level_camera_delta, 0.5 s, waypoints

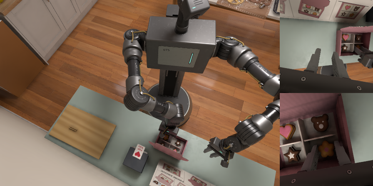R 90 1161 240, -14 95 -29, -90 0 44, 38. L 297 997 120, -35 93 -10, -77 -22 60, 28. Base. Camera 1181, -6 90 43, 100 7 0

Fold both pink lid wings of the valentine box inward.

R500488500500501500515 L493499498498510497500
